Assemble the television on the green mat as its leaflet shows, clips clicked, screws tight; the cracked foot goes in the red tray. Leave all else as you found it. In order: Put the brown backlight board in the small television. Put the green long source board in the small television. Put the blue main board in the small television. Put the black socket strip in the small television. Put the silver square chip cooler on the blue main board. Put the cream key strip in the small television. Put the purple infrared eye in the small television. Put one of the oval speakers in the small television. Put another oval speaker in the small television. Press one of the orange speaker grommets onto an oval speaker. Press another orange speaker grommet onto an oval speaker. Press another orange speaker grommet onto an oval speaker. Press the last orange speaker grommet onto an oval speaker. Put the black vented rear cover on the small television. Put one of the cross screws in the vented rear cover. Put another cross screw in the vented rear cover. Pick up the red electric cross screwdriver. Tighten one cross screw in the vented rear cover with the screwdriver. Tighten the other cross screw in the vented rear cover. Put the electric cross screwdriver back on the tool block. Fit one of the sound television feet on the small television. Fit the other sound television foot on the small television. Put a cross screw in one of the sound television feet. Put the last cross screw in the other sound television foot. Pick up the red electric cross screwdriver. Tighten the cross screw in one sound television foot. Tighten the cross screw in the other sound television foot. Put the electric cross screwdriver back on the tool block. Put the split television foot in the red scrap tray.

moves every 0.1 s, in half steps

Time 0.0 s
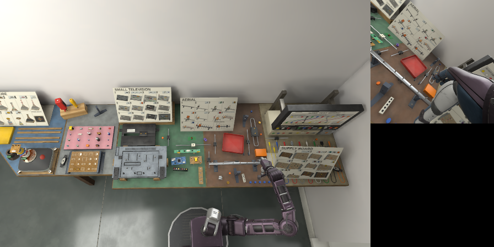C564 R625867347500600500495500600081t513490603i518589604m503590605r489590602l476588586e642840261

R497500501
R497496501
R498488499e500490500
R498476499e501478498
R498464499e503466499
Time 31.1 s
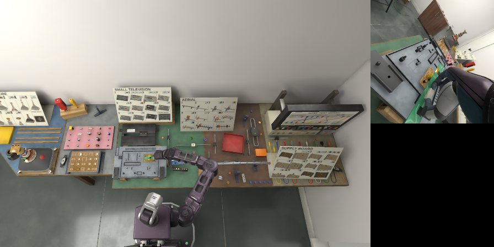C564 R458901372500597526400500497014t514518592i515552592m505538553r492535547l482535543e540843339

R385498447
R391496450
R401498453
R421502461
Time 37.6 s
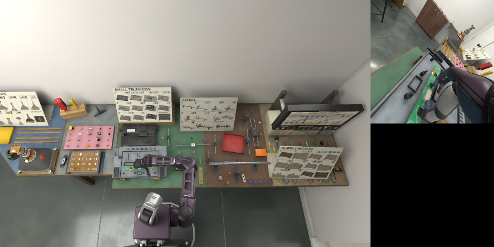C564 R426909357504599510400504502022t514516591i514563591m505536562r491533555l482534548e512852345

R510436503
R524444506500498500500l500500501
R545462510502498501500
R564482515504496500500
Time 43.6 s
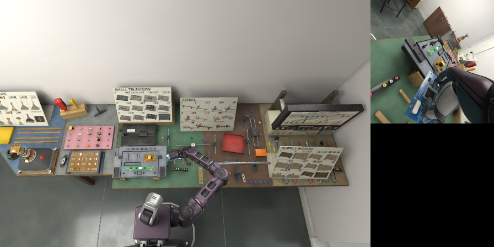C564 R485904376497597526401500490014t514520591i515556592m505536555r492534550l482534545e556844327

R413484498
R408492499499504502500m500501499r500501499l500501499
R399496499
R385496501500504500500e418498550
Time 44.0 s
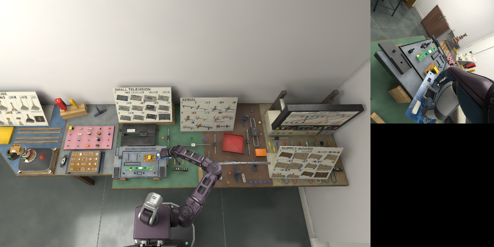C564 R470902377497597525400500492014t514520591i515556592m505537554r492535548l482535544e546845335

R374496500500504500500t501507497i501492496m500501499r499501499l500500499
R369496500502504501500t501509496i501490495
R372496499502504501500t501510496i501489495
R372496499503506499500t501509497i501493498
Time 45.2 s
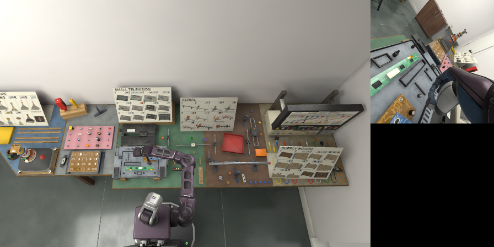C564 R424901378499597526400500497000t514534591i516544592m505537562r491534555l482532550e509846347

R505496498t500499499i500500499
R514494498t500490501i499510500
R534488500499500502500t499483501i497520500
R554486501495498506500t499482500
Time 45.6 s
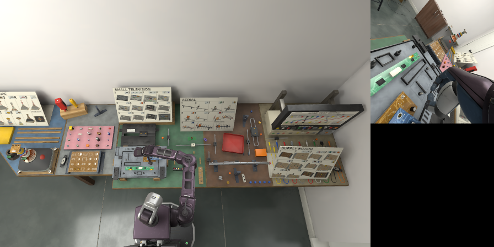C564 R426900377499597526400500497001t514529591i515549592m505537562r491534555l482532550e512845347

R564486502490494511500i498513499
R563492501483490516500t499493500
R555496502481490519500t500497500
R550498504480490521500i500501500
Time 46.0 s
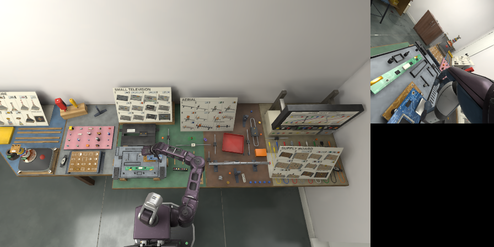C564 R439898378488598516401489492025t513513591i513565591m505537562r491534555l482532550e525848344

R548500503480490521500
R548500503480490521500
R540500501483490516500
R527500500489492512500
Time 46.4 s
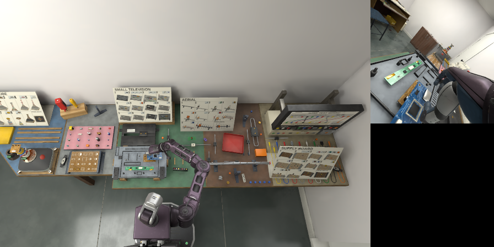C564 R447898378475597504404476489026t514513591i513566591m505537562r491534555l482532550e531855340

R513500500495496506500
hold
hold
R499498497500500500500
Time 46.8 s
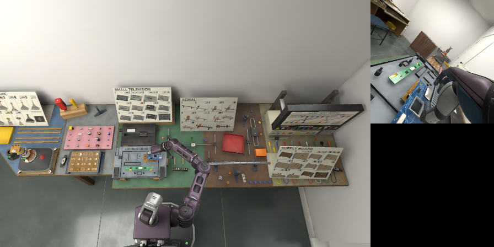C564 R450898378471596500405471487026t514513591i513566591m505537562r491534555l482532550e532856339

hold
hold
R496500498
hold
hold
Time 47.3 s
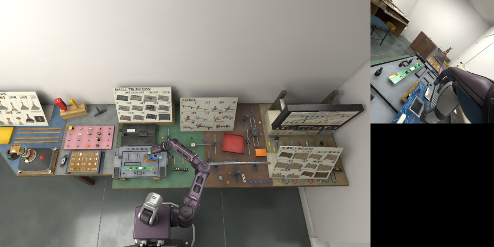C564 R450898378471596500405471487026t514513591i513566591m505537562r491534555l482532550e532856339

hold
R501506498499500497500
R504514500496500495500
R508528502495500493500e492500503
R507538504493502492500
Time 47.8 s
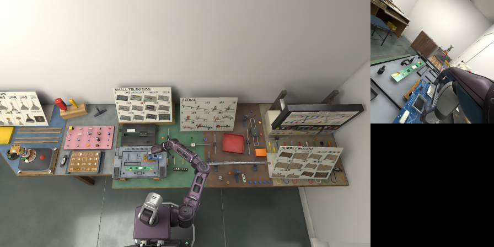C564 R451901378473596497404473488026t514513591i513566591m505537562r491534555l482532550e531857339

R504542502495502493500
R498540499
R495532497499500497500
R495522497
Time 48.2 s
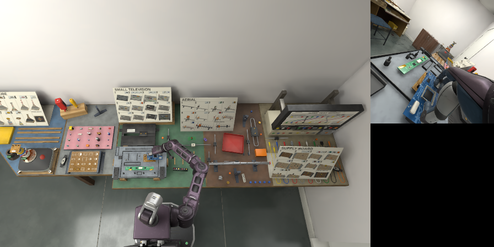C564 R451908379476597495404476489026t514513591i513565591m505537562r491534555l482532550e528859339

hold
R497512496
Ri499501503
Ri499502503
Ri499502504
Ri499503504
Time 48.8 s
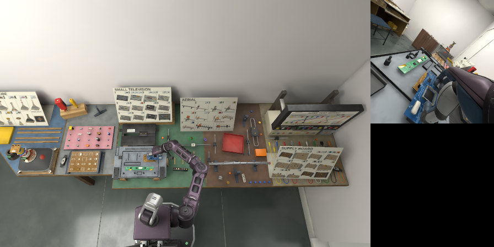C564 R451909379475597495404475489025t514513591i514564590m505537562r491534555l482532550e528860339

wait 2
R497512496500498496500i499504504
R498514495498498495500
R497518494
R495514497i500501501
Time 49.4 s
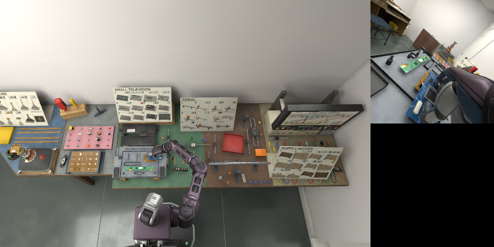C564 R452910378476597494404476489026t514513591i513566592m505537562r491534555l482532550e528860339

Ri500501501
hold
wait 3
R497508496t500505500i500495501
R497506496
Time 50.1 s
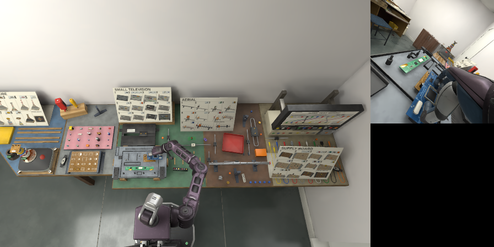C564 R451910378477597494404476489025t514513591i513566591m505537562r491534555l482532550e528860339

R499506497
Ri500495500
Rt500496500i501495500
Ri501495500
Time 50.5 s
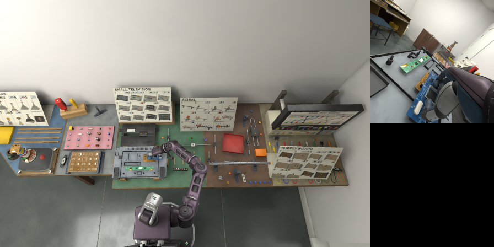C564 R451910378477597494403476489019t513517590i514561591m505537562r491534555l482532550e528860339

Ri501496501
R498504499i500496501
Ri500496501
Rt500501500i500499500
Rt500505499i501496498m500500498r500500498l500501499
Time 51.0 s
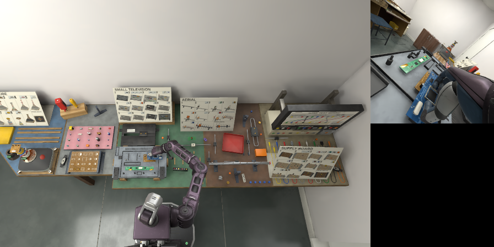C564 R451910378477597494403477489020t514514590i515556591m505537562r491534555l482532550e528860339

Rt500509499i501493497m500500497l501500498
Rt500509499i501492497r500500497
Rt501509498i502490497m500500497l501500498
R498502499i502489496r500500498l500500498
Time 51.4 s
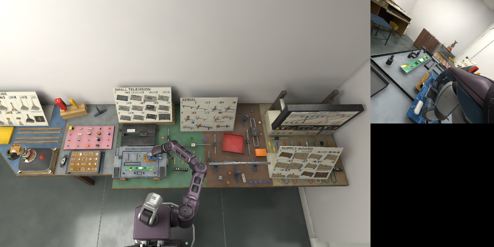C564 R451910378477597494403477489015t513519590i515556591m505537559r492534553l483533548e528860339

R498496499m500500497r500500498l500500498
R497486496r500500498l500500498
R497478496
R498476499i501488495m500500498r500500498l500501498
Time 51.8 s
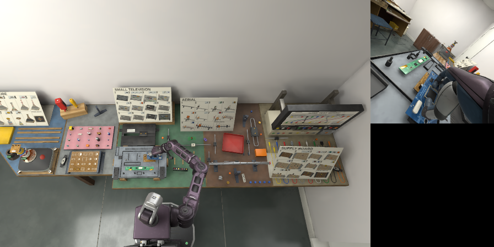C564 R451909378478597494403477489015t514519591i515556591m505537557r492534551l482533545e528859339

R498484499
R498492499
Rm500500498r500501498l500501499
hold
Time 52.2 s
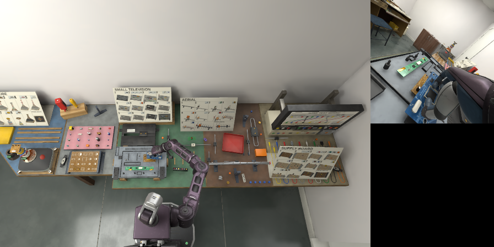C564 R451906378478597494403477489015t515519592i514556592m505537554r492534548l482534543e529858339

hold
R495498497500500496500
R488496498501500489500
R476492499499500479500
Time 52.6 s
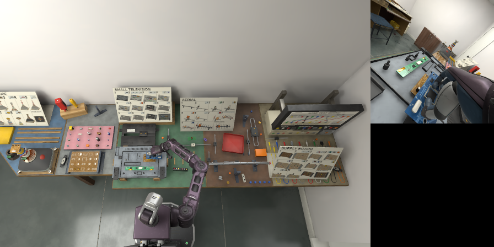C564 R450906378482598494402481489015t515519592i514556592m505537553r492535548l482534543e528857340

R465490498499502472500e459460526
R452490497498504470500e441454530
R438492497500504470500
R420494497501502480500t498508496i502488495m500501499r500501499l500501500
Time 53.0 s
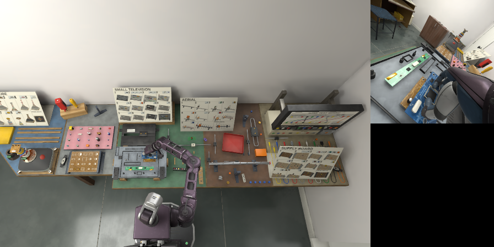C564 R441904378501600493400500491015t515519592i514556592m505537553r492535548l482535543e517850345

R406496494
R397498494501500498500
R400500493
R412500495
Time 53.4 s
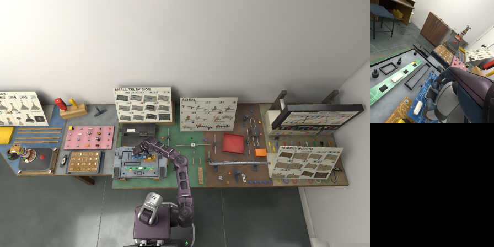C564 R422904377503600493400502491015t513519591i514556592m505538552r492535547l482535543e498849346

R429502494
R448510496
R462520496
R476526499
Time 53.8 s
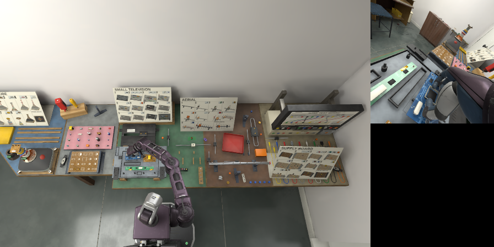C564 R413906377503600493400502491015t513519591i514556592m505538552r492535547l482535543e485850344

R486524497
R495514497
hold
hold
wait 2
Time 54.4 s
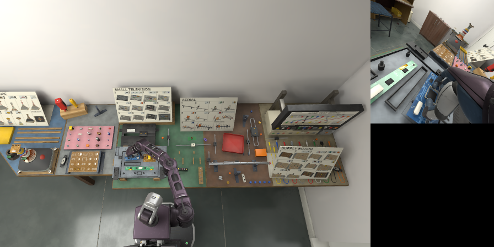C564 R412910377503600493400502491015t513519591i514556592m505538552r492535547l482535543e482852342

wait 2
R500500500497504501500
R500500500495508502500
R500498500493510501500
R500498500493508501500
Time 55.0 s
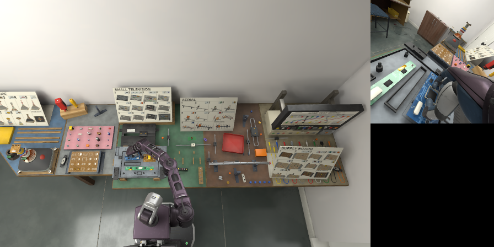C564 R412910377502600490400501495015t513519591i514556592m505538552r492535547l482535543e482852342

hold
R499500497497502501500
hold
hold
hold
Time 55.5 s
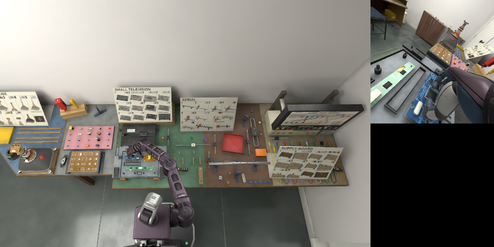C564 R412910377501599488400501497015t513519591i514556592m505538552r492535547l482535543e482853342

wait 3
R499500497
R499502497
R499504497
R498504499
R498506499
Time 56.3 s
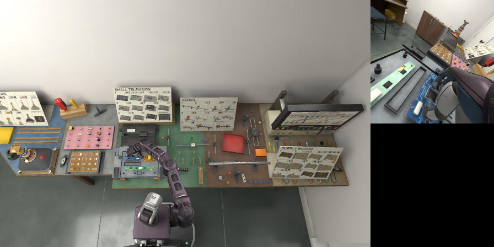C564 R412911377501599488400501497015t513519591i514556592m505538552r492535547l482535543e481853342

R499506497
R501506498
R501506498
R501506498
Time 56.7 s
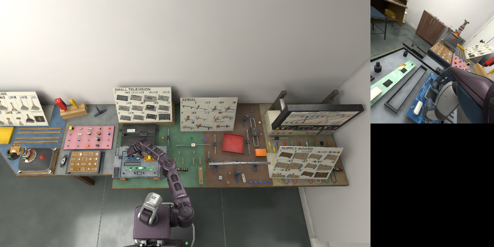C564 R412912377501599488400501497015t513519591i514556592m505538552r492535547l482535543e481854341

R499506497
R498506499
R498506499
hold
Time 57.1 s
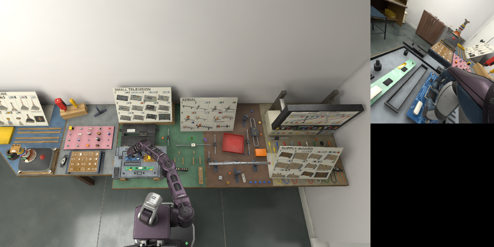C564 R412913377501599488400501497015t513519591i514556592m505538552r492535547l482535543e480854340

hold
R498500499
hold
hold
R501500498
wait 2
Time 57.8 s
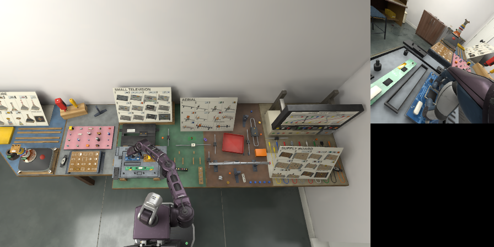C564 R412913377501599488400501497015t513519591i514556592m505538552r492535547l482535543e480854341

Rt500505498i501493497
Rt500501500i500499500
Rt500498500i500502500
Rt499495501i499504500
Rt499493500i499508500m500500502r500500501l500499501
Rt500493499i499507499m500499505r500498503l500500502
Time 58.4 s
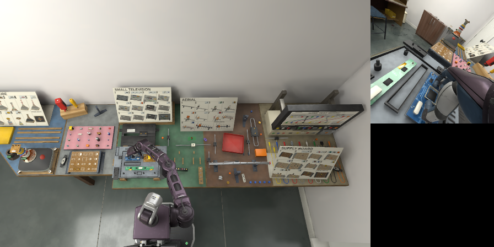C564 R412913377501599488400501497023t512515591i513562592m505538553r492535547l481535543e480854341

Ri500504499r500499505l500499503
Rt501497499m500500505r500499503l501498505
R499496497t500501499i500498499m500500506r500500506l501498505
R499490497t501507499i501494498m500499504r500500503l501499503
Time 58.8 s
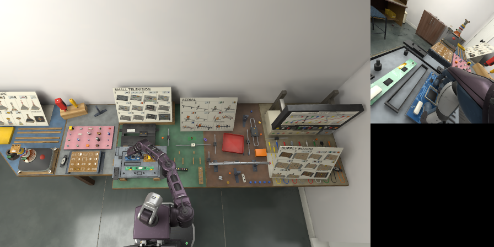C564 R412913377501599488400501497026t513512590i514563591m505537561r492534553l482533549e480854341

R499478497t501512498i502489496m500499499r500501500l500500499
R501462498t500500501i500501501m500500501r500500501l500500501
R500448500t500497501i499505502
R498442499t500496501
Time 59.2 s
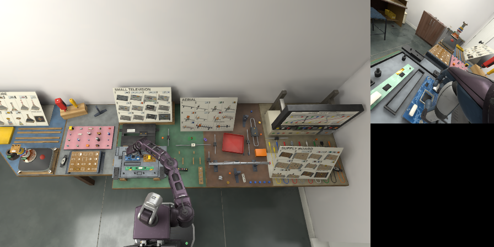C564 R412907377501599488400501497020t513516590i514561591m505537561r492534554l482533550e483852343

R499446497
R499460497
R499474497
hold
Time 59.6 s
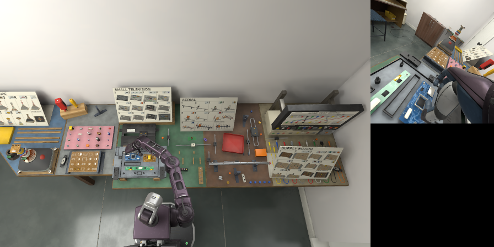C564 R412898377501599488400501497022t514515590i514563591m505537562r492534555l482533550e485848344

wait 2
Ri500501501
Rt500497505i500505507m500500507
Rt501489512i501514513m499507524
Rt500480513i504521511m499529539
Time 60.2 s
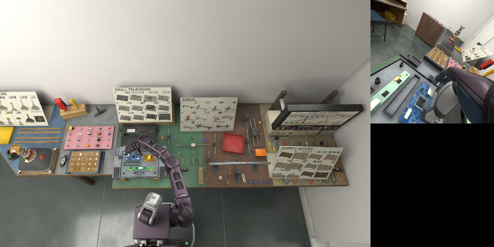C564 R412898377501599488400501497035t514509599i514574602m504539579r492534555l482533550e485847344

Rt500479507i505518505m500548534
Rt499485501i504508501m501540519
Rt499493499i503504500m501525503
Rm501512500
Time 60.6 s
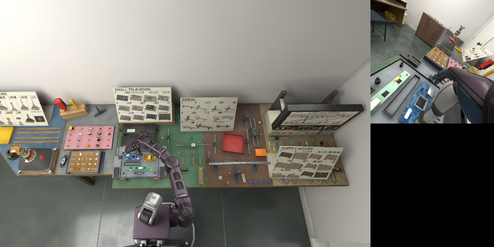C564 R412898377501599488400501497081t513490603i519589604m505584605r492534555l482533550e485847344

hold
Rm500504500
hold
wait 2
R511498497t500512501i501492500m500492499
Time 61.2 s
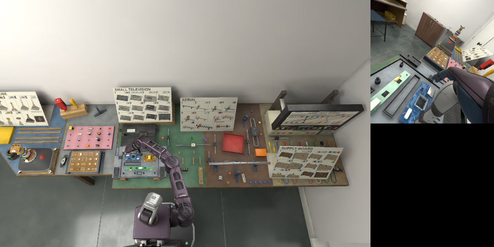C564 R412898377501599488400501497081t513490603i519587605m505590605r492534555l482533550e485847344

R528500494503496499500t500516501i501488500m500488500
R557502491503490499500t500514501i500489500m500488500
R582502486504484502500t500512500i500489500m500487500e590502513
R608502484504480502500t500512500i500487500m500488500
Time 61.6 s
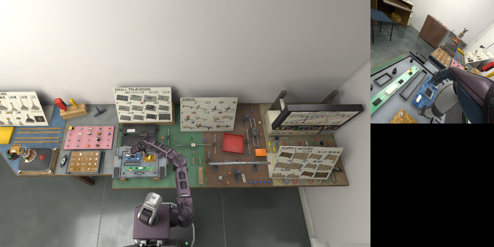C564 R421899376502599490400501492056t513506605i520574605m505576605r492534555l482533550e496848346

R625504481504478502500t500506500i500489500m500488500
R630506480504476502500t500505500i500495500m500495500
R630504480504476502500t500503500i500497500m500495500e615504483
R630504480504476502500t500507499i500496499m500497499l500500499e609498478
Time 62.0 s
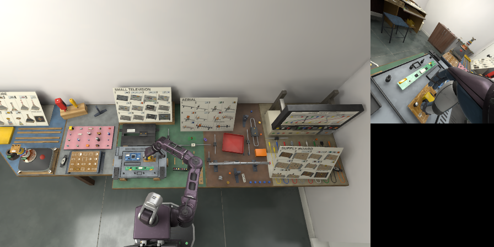C564 R448900372501600494403500475036t513515605i520563605m505564605r492534555l482533550e520850345

R630504480504474500500t500502500i500499500m500497500l501500500
R630506480504474500500t500510498i499495499m500495499r500500499l500500499
R630504480504476502500t500498500i500501500m500500501r500500501l500500501e590496461
R630506480502476501500e586478461
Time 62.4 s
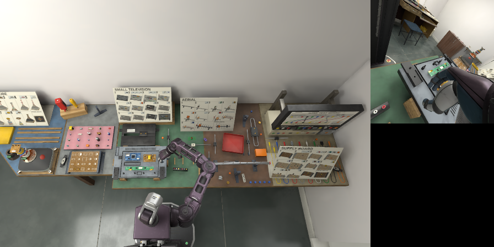C564 R474901368500600497408499460028t513520604i520560605m505561605r492534555l482533550e539849338

R627504481502476501500r500500501e578464464
R617504482503478499500e568458465
R600502485504480500500l500500499e551466472
R572502488502486501500e533474481
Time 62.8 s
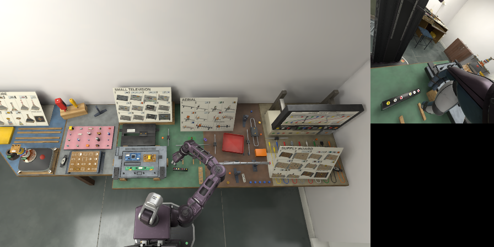C564 R496902365500600500415500447034t513516604i520562605m505563606r492534556l482533550e553842331

R547500493500490500500e520478488
R522500498e510482494
hold
hold
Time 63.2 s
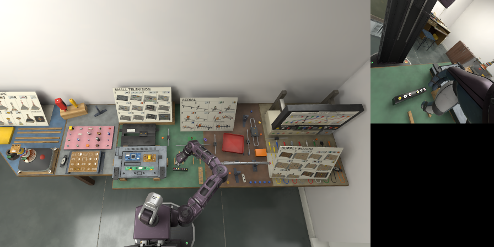C564 R500902365500600500417500445034t513516604i520562605m505563606r492534556l482533550e555839330

hold
B500500501
B498497509
B494492525
R499500497 B489485543
